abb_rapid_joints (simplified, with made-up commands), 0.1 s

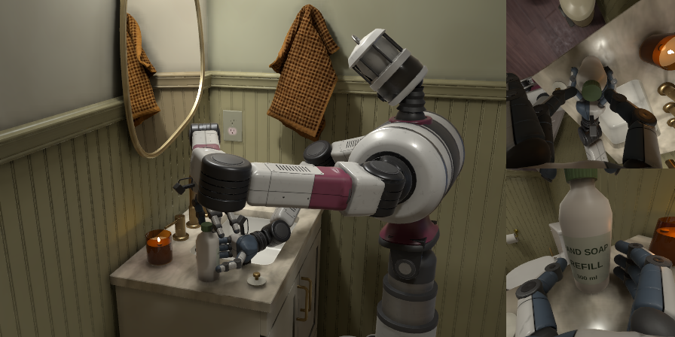R joints 80 4 61 86 -63 33 55, 508 251 189, 35 93 -7, 94 -35 0, 73, tips 0 -47 145, 23 45 146, 0 44 146, -23 44 147. L joints 108 53 83 106 -81 -92 -150, 508 259 306, -1 0 -100, 92 -40 -1, 41, tips 0 30 145, 23 -101 130, 0 -29 147, -23 -101 131. Torso joints 217. Camera -231 1289 851, 48 -82 -30, -86 -50 0
T_ROB_R: MoveAbsJ [79.6,3.7,60.7,86.3,-63.5,33.0,55.0], v10, fine, tool0;
T_ROB_R: g_MoveTo 73.3;
T_ROB_R: Set_thumb [0.0,-46.6,145.2];
T_ROB_R: Set_index [23.0,44.6,146.5];
T_ROB_R: Set_middle [0.0,44.4,146.3];
T_ROB_R: Set_ring [-23.0,44.3,146.6];
T_ROB_L: MoveAbsJ [108.4,52.5,82.9,106.3,-80.5,-91.8,-150.2], v10, fine, tool0;
T_ROB_L: g_MoveTo 41.5;
T_ROB_L: Set_thumb [0.0,30.3,145.0];
T_ROB_L: Set_index [23.0,-101.4,130.4];
T_ROB_L: Set_middle [0.0,-28.8,146.5];
T_ROB_L: Set_ring [-23.0,-100.6,130.8];
Set_torso [217.1];

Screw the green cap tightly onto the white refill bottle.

T_ROB_R: MoveAbsJ [80.2,5.4,59.9,90.5,-58.4,36.1,49.8], v200, fine, tool0;
T_ROB_R: g_MoveTo 73.6;
T_ROB_R: Set_thumb [0.0,-46.8,145.2];
T_ROB_R: Set_index [23.0,44.5,146.5];
T_ROB_R: Set_middle [0.0,44.8,146.3];
T_ROB_R: Set_ring [-23.0,44.2,146.6];
T_ROB_L: MoveAbsJ [110.0,52.3,83.3,105.8,-79.1,-93.1,-150.4], v80, fine, tool0;
T_ROB_L: g_MoveTo 45.8;
T_ROB_L: Set_thumb [0.0,33.0,145.3];
T_ROB_L: Set_index [23.0,-102.7,129.3];
T_ROB_L: Set_middle [0.0,-31.0,146.5];
T_ROB_L: Set_ring [-23.0,-102.6,129.4];
